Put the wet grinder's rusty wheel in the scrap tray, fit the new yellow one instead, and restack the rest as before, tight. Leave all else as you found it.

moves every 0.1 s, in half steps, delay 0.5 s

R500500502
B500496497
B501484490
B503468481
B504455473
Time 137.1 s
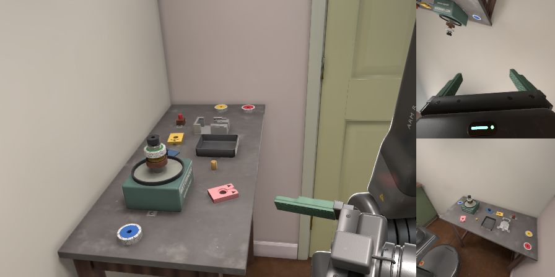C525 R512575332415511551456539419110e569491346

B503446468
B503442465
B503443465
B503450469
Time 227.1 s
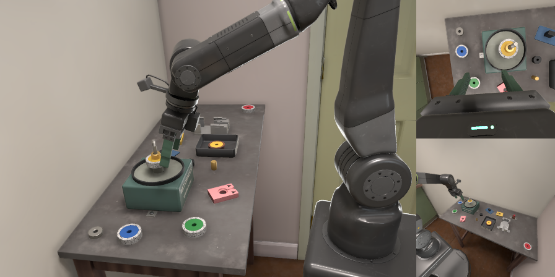C525 R472595426470595506520500598073e566490404

R508548492500496500500
R504526500
hold
hold
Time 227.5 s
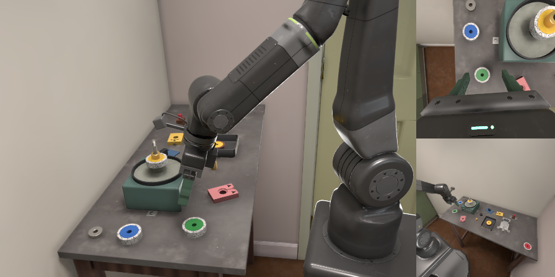C525 R481614412470595503509500600075e561491401

hold
R500516500500500500496
R500534500
R500540500
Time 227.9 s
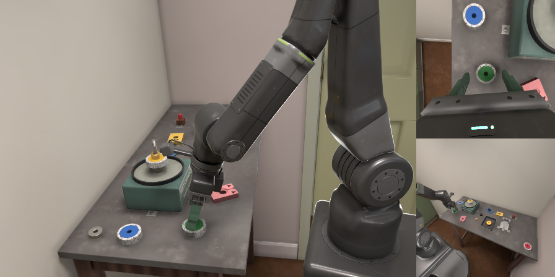C525 R483625409471596502505500600075e552493399

R500534500
R502522500
hold
hold
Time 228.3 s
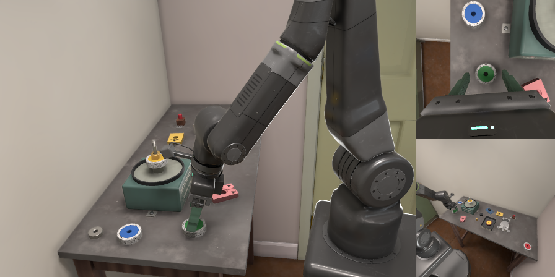C525 R483627409471596502505500600075e550493399

hold
hold
hold
R500498500500500500474
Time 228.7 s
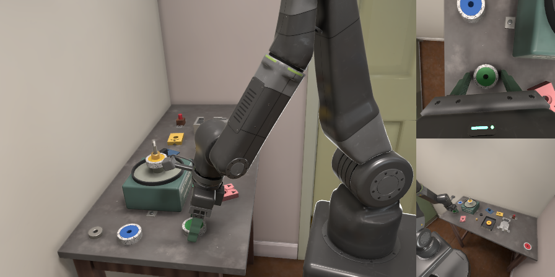C525 R483634408471596502505500600071e542496398

hold
hold
R502500502
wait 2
R502490500498500500490
R502474500
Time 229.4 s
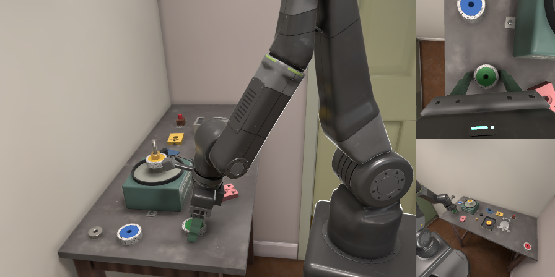C525 R483633408471596502505500600062e542496398

R498448506500504500500
R493422514500510500500
R485406525500512500500
R480402537500514500500
R472408547502514500500
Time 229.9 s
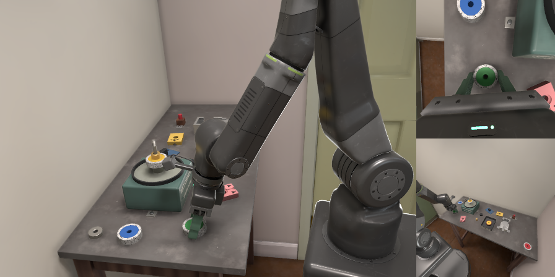C525 R483633409471596502505500600054e543496398

R467414556502514500500
R461420562500514500500
R459424568500514500500
R456432572500514500500
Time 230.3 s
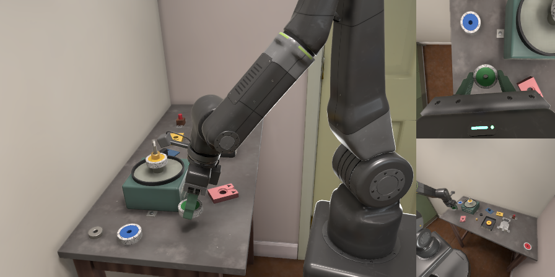C525 R481618411471596503511500599054e557492401

R454440576502514500500
R454454576502512500500
R456472574500512500500
R465492558
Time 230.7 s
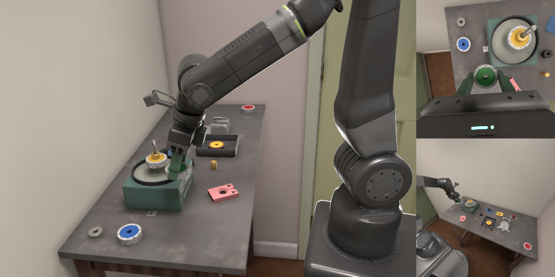C525 R474599423471596506521500598054e565491403

R480514535502504502500
R493520514502502502500
hold
hold
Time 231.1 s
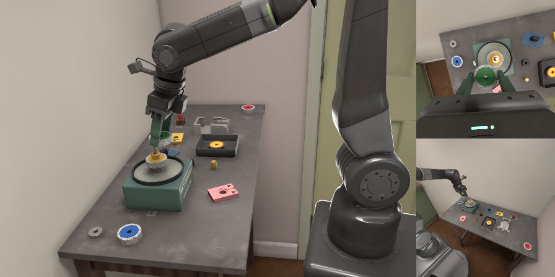C525 R466588436472596508529500596054e560491406

R502498498
hold
hold
R502508500
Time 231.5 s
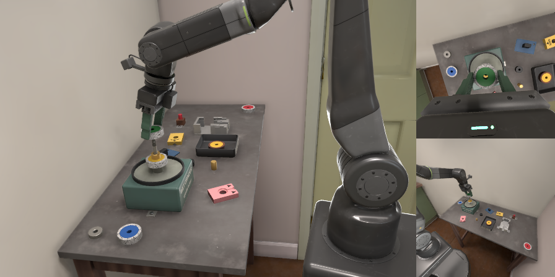C525 R459588447473596510534500594054e553493409

R502516500
R502520500
R502520500
R502530500
R502538500
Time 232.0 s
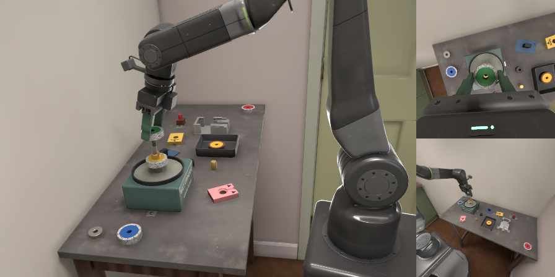C525 R459589447472596510534500594054e552493409

R502536498
R502528498500500500514
R502514500
hold
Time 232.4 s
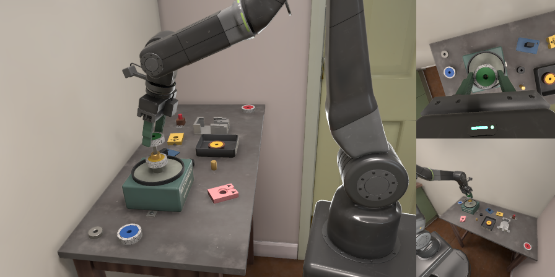C525 R459593447472596510534500594054e550493409

hold
hold
hold
hold
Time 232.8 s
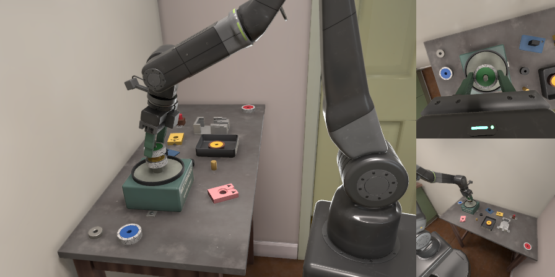C525 R459600447472596510534500594054e547495410

hold
R502480498
R498460496
R485448481
R466452464500502502500
R447472443
R432498429502502502484
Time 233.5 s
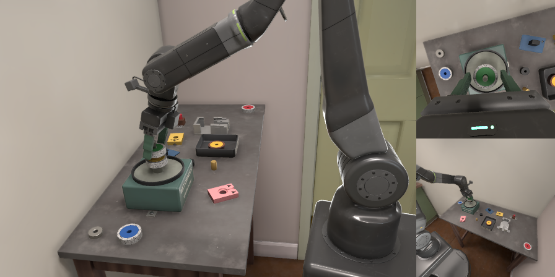C525 R459601447472596510534500594068e546495410

R426520424502502502500
R428536424500502504500
R434550427
R439560433500500504500
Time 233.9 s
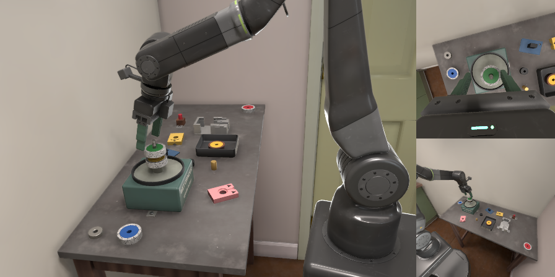C525 R455592443472595510535500594068e549494408

R445570441500502504500
R451578446500502504500
R462586458500502504500
R472590469
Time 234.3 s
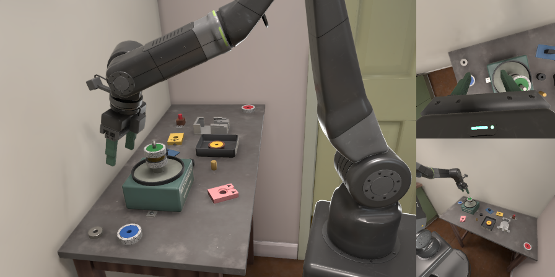C525 R440595428471595512536499593068e538497404

R487574485
R498550494500500502500
R502522500
hold
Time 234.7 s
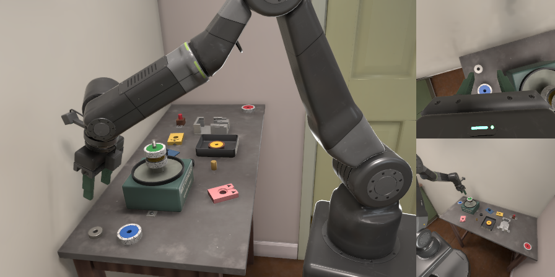C525 R428610415469594513537500593052e523505398

hold
hold
hold
hold
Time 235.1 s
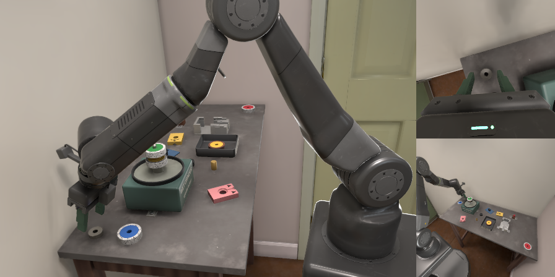C525 R424625410469594513538500592052e513512395

R504498502
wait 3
R502514502500500500496
R504528502
R504532502
R502526500
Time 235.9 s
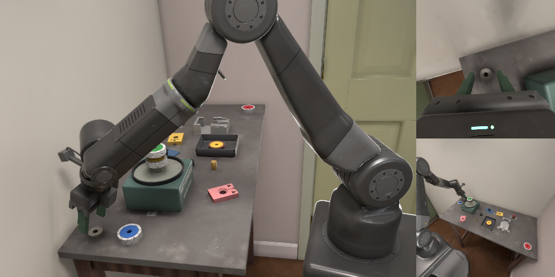C525 R424626410468594513538500593052e513512395

R502516500
hold
hold
hold
hold
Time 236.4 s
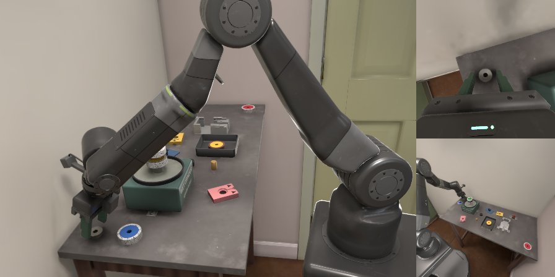C525 R424631410468594513538500592048e510514395

R502498502500500500474
hold
hold
R502498500
hold
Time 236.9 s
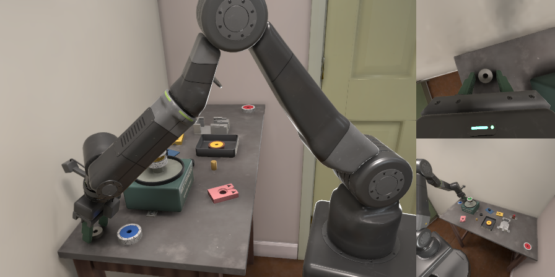C525 R424634410468594513538500593048e509515395

hold
R502488500500500500490
R504470502
R508442506
R515414515
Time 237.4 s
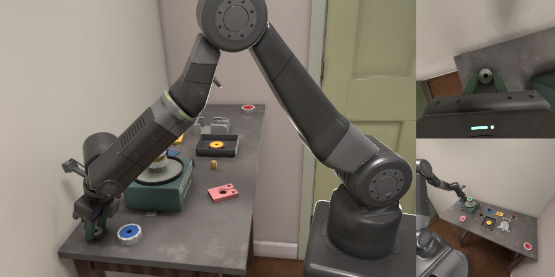C525 R424634410468594513538500593033e509515395

R525400527500498502500
R538400538
R546406546500498500500
R553412553
